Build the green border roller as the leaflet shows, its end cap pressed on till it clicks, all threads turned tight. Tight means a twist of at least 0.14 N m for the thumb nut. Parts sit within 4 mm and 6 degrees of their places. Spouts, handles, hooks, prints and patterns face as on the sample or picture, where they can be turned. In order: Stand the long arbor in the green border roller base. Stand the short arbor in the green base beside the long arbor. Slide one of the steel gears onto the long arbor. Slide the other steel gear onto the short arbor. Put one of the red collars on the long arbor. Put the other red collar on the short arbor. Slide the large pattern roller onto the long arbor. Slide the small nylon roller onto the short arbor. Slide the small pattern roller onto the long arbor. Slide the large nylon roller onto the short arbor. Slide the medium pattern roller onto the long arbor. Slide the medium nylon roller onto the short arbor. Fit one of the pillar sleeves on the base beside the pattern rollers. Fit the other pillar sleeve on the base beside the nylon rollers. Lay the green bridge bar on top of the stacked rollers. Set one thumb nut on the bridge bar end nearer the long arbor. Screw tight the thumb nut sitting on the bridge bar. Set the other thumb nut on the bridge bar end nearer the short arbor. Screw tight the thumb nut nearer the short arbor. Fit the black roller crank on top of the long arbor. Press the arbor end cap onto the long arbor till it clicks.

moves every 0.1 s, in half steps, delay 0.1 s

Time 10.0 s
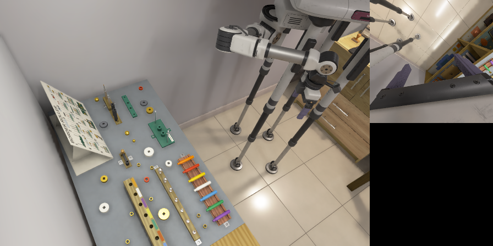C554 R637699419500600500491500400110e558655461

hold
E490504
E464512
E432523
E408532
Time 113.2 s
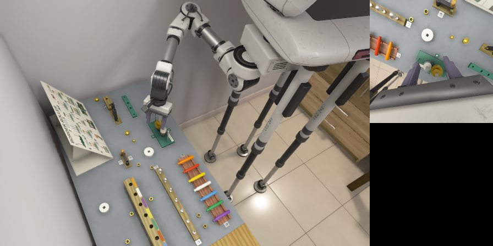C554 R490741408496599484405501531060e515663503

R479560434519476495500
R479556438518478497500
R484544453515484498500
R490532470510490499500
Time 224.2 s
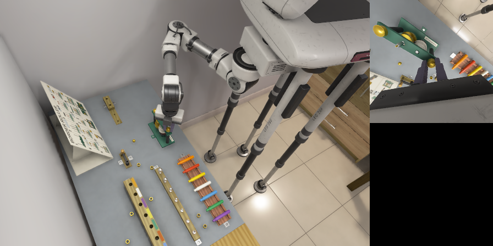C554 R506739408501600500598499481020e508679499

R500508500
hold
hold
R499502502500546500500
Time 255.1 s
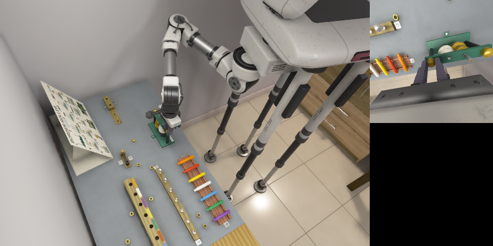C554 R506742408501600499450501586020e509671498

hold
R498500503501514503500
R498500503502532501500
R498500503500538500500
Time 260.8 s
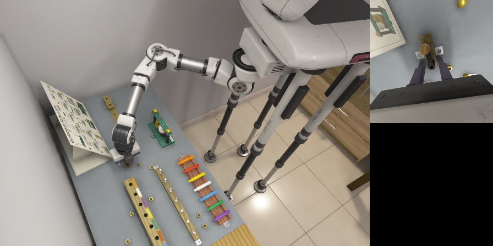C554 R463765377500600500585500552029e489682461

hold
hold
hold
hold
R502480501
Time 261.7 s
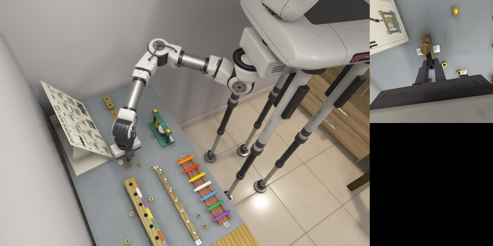C554 R465757379500600500581500559015e490678463

R528466535498464499500
R527474537501464498500
R527476537501464498500
R528476535499464497500
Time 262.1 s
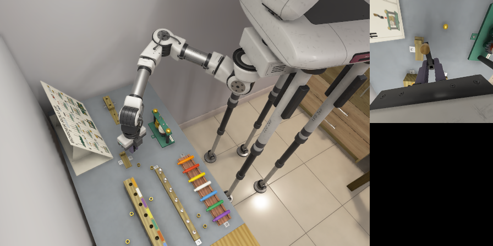C554 R471749387501600499563500578015e494673472

R527474537498464499500
R527474537500464500500
R528474535501464498500
R528476535501464498500
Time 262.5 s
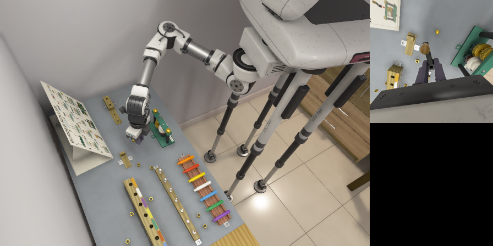C554 R477743396502600499536500593015e499669483

R527476537501464498500
R527474537501464498500
R527474537498464499500
R527474537498464499500
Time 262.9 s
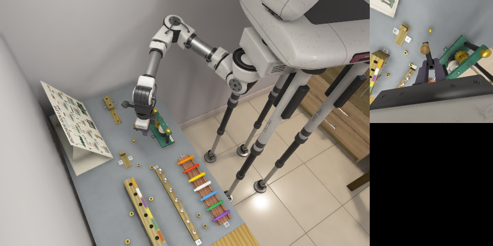C554 R483737404503600499509501600015e505667492

R527474537501464498500
R528476535501464498500e525502532
R527476537501464498500
R527474537501466498500
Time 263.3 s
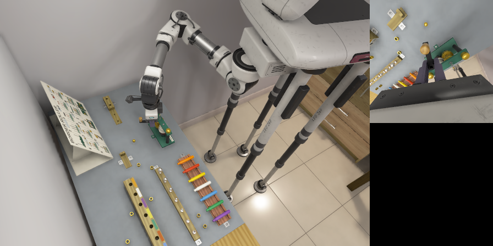C554 R489732411503600500485501599015e510666498

R527474537501466498500
R527476537501464498500
R524478533501466498500
R519486526500474500500
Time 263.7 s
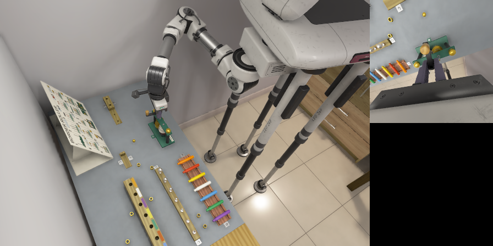C554 R494727419504600501459501591015e517665505

R515498518500482500500
R507508511500490500500
R502512504
R500510500
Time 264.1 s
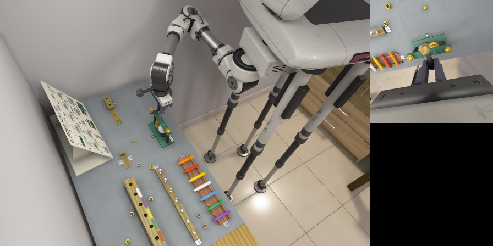C554 R497727423504600502449501586015e521666509

hold
R500502500
hold
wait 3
R495510504
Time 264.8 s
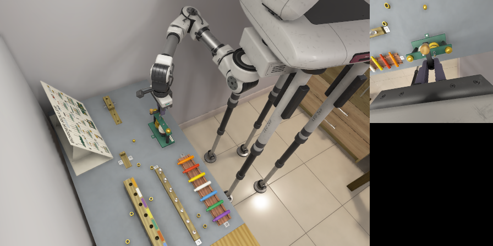C554 R497728423504600502449501586015e521667509

R491520511
R491524511
R495522509
R498520503
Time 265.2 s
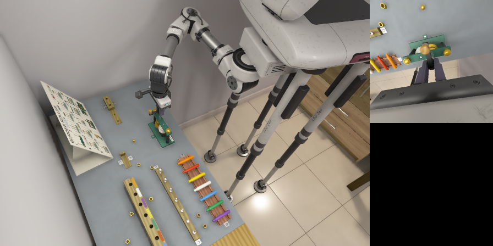C554 R495731425504600501449501586015e521669510

R500518500
R500514500
R500510500
R500508500
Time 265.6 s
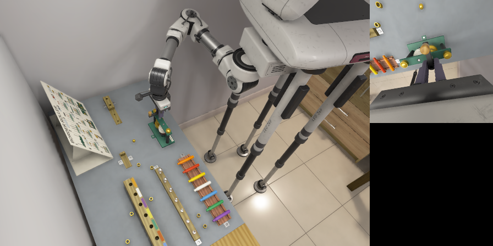C554 R495735425504600502449501586015e521670510

hold
hold
R500502500
R502496501
R502498501
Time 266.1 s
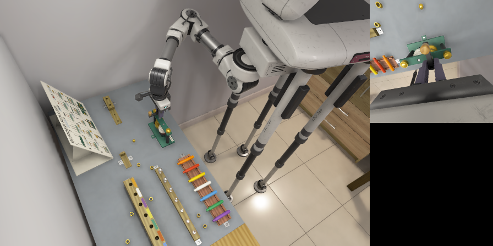C554 R495735425504600502449501586015e521670510

R500502500
R500506500
R500508500
hold
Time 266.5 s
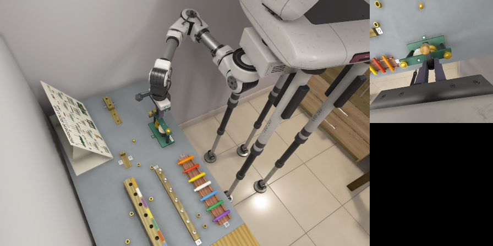C554 R495736425504600502449501586015e521671510

hold
hold
R500512500
R500524500
R500526500
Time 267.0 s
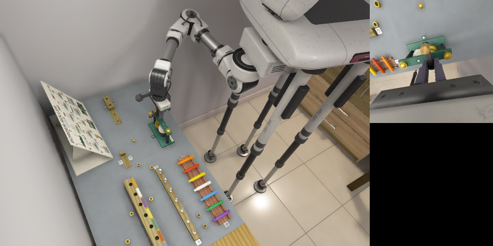C554 R495737425504600502449501586015e521671510

R500518500
R500508500
hold
hold
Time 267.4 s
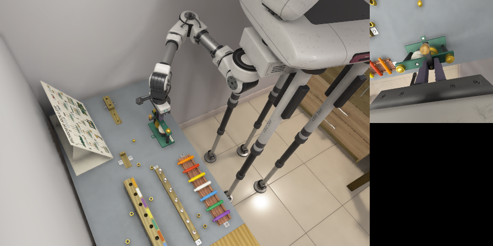C554 R495741425504600502449501586015e520673510

R500500500500500500510
R500500500500500500509
hold
hold
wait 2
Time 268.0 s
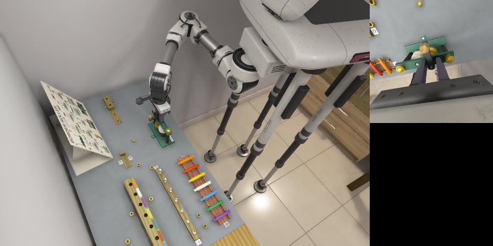C554 R495741425504600502449501586024e520673510

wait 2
R500478500
R498456499500500500505
R488434493500496500500
R473426483500492500500
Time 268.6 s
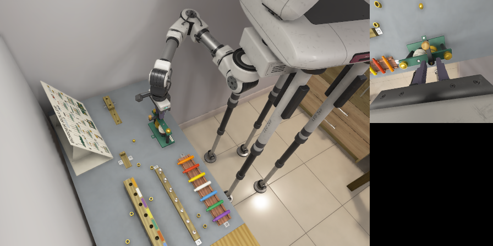C554 R494732425504600502448501585024e521669509

R447452468499486502500e463488461
R425490454499480502500
R413518447499478502500
R414532448498478503500
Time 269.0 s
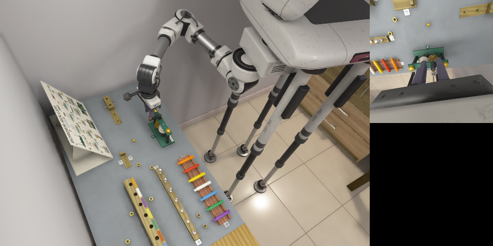C554 R482727417503600501439501579024e514668503

R426552455498482503500
R440570464498486503500
R462588477498490503500
R485594491
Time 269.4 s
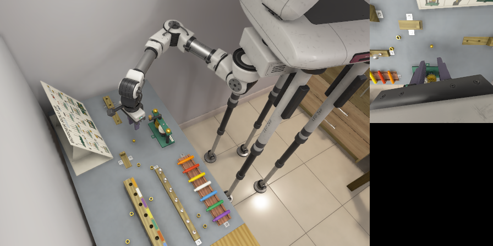C554 R467742408501600500429501570029e502677491

R497580498
R500558500
R502536501
R502522501
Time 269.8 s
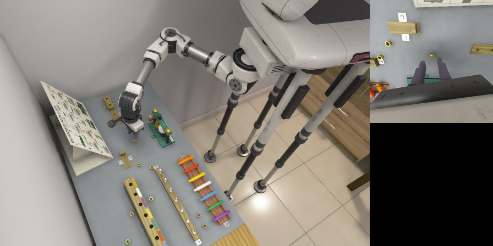C554 R466755407501600500428500570029e502682490

R500512500
hold
R500502500
hold
hold
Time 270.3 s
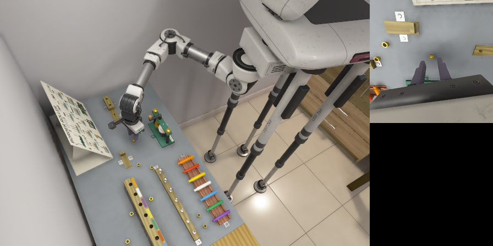C554 R467757407500600500428500570029e501684490

hold
R500518500
R499534502
R499538502
R498534499e500524500
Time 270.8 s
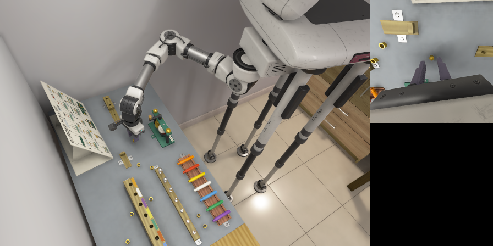C554 R466762408500600500429500570029e501687490

R500524500
R500514500500500500471
R500506500
R500504500
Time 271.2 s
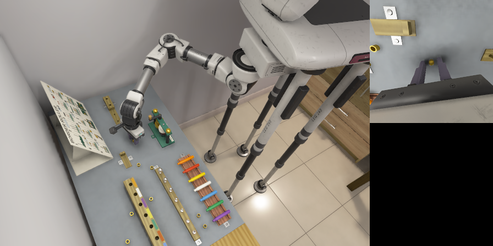C554 R466766408500600500428500570029e501690489

hold
hold
R500500500
hold
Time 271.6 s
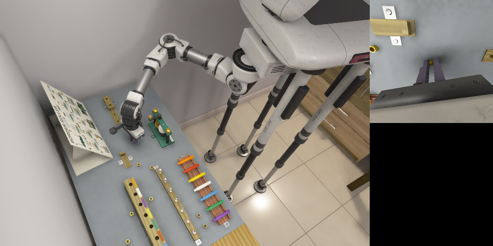C554 R466767408500600500428500570012e501690489

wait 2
R500480500
R500454500
R500424500
R500406500
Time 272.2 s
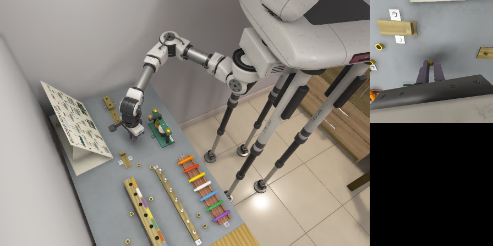C554 R466760408500600500429500570012e501687490

R502396501
R503396502
R519402511500494500500
R540414522500488500500
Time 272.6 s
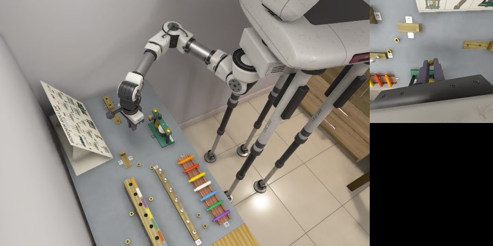C554 R467737408500600500428500569012e503676491

R564444537501484498500e538480546
R582476550501480498500
R589492554499476497500
R587498553499478497500
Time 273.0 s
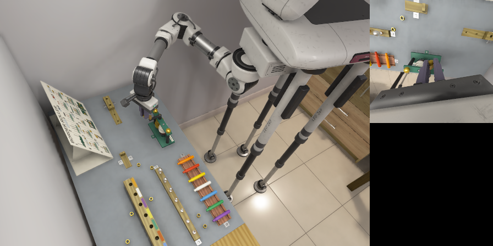C554 R482727417500600500419500559012e511670500

R568504541500482500500
R546510528500488500500
R524514515501494498500
R507516504
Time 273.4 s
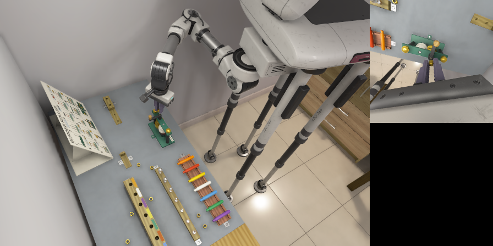C554 R495728425500600499413500549012e522671511

R500512500
R500506500
R500502500
hold
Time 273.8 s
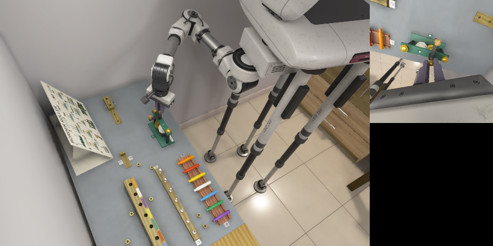C554 R495730425500600500413500549012e523672512

hold
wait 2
R500510500
R499518497
R499518497
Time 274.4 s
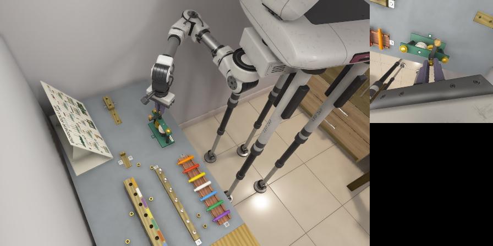C554 R495731425500600500413500549012e522672512

R498512499
R500508500
R500508500
hold
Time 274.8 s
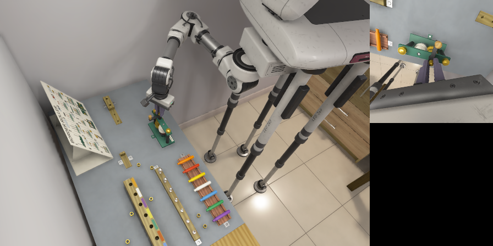C554 R495734425500600500413500549012e522674511

R500502500
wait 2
R500506500
R500510500
R500512500
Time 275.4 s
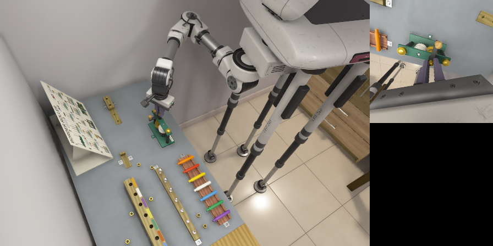C554 R495735425500600500413500549012e522674511

R500518500
R500522500
R500526500
R500526500
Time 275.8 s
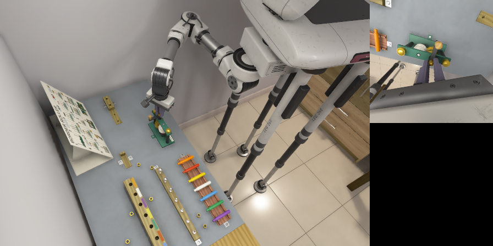C554 R495735425500600500413500549012e522675511

hold
hold
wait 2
R502512501
R502504501
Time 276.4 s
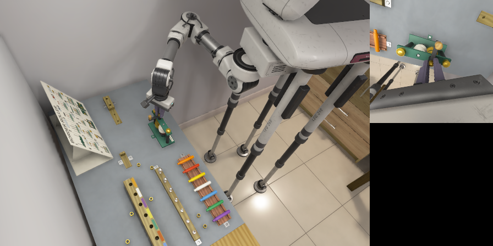C554 R495736425500600500413500549012e522675511

R502500501
R500496500
R500494500
R500494500
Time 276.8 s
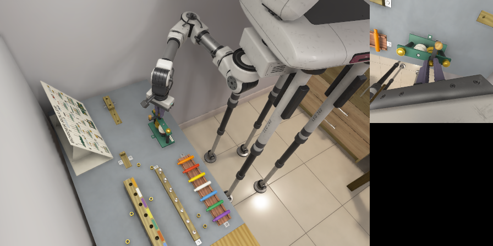C554 R495735425500600500413500549012e522675511

hold
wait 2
R502502501500500500510
R502506501500500500509
R500506500
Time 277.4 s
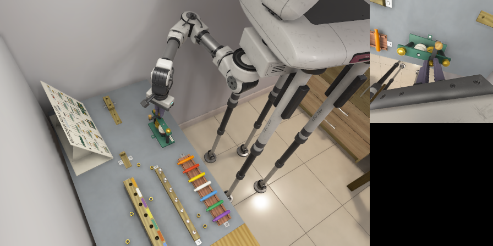C554 R495735425500600500413500549012e522674511

hold
hold
hold
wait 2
R500482500
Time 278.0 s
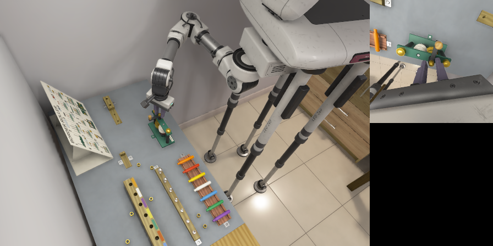C554 R495736425500600500413500549021e522675511

R500462500
R496438507
R489426519500500500540
R475434541500500500540
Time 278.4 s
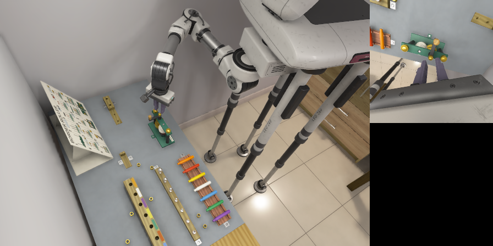C554 R494724427500600500413500549021e524669512

R464452563500500500540e538498526
R458468573501500498540
R458480573501500498529
R466488556500500500500
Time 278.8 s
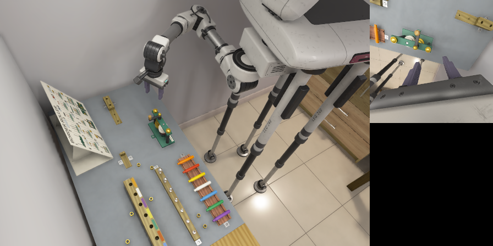C554 R487716439501600500413501549061e530669516

R477492538
R489496519
hold
hold
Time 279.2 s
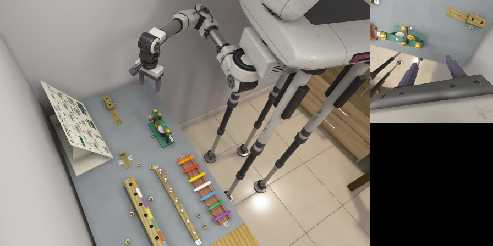C554 R482714446501600499413501549070e535670519

hold
R500500500
hold
hold
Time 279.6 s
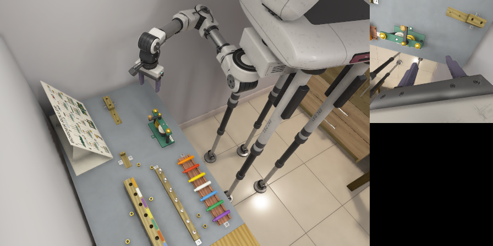C554 R482715446500600499413501549070e535669519

hold
hold
hold
hold
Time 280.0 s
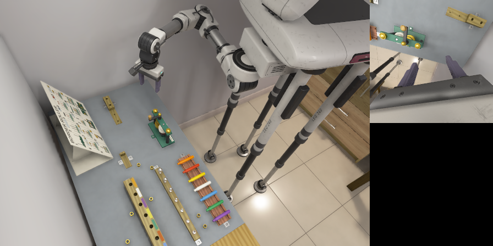C554 R482714446500600499413501549070e535669519

done
